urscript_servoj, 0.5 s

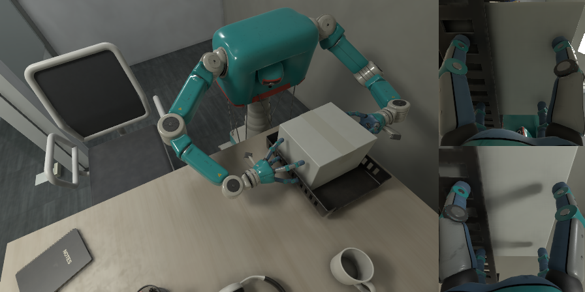R joints 61 66 -67 80 2 64 116, 520 -201 124, -1 100 0, 69 1 72, 126, tips 0 -74 122, 73 0 123, 0 73 123, -75 0 122. L joints 47 37 -31 85 -47 56 -32, 525 68 115, 1 -100 -1, 70 0 72, 126, tips 0 73 123, 75 0 122, 0 -75 122, -73 0 123. Torso joints 285. Camera 821 -519 753, -59 17 -79, 41 90 -11
servoj([1.0722, 1.1458, -1.1670, 1.3989, 0.0311, 1.1233, 2.0247]) # right
rq_move(0) # right
set_thumb([0.000, -0.074, 0.122]) # right
set_index([0.073, 0.000, 0.123]) # right
set_middle([0.000, 0.073, 0.123]) # right
set_ring([-0.075, 0.000, 0.122]) # right
servoj([0.8117, 0.6534, -0.5432, 1.4780, -0.8146, 0.9709, -0.5570]) # left
rq_move(0) # left
set_thumb([0.000, 0.073, 0.123]) # left
set_index([0.075, 0.000, 0.122]) # left
set_middle([0.000, -0.075, 0.122]) # left
set_ring([-0.073, 0.000, 0.123]) # left
set_torso([0.285])

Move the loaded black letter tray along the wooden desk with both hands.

servoj([0.9760, 1.1655, -1.1475, 1.5774, 0.0568, 1.0106, 1.9391]) # right
rq_move(16) # right
set_thumb([0.000, -0.062, 0.126]) # right
set_ring([-0.057, 0.000, 0.128]) # right
servoj([0.6738, 0.6801, -0.5195, 1.6182, -0.8039, 0.9371, -0.5942]) # left
rq_move(14) # left
set_index([0.058, 0.000, 0.128]) # left
set_middle([0.000, -0.054, 0.128]) # left
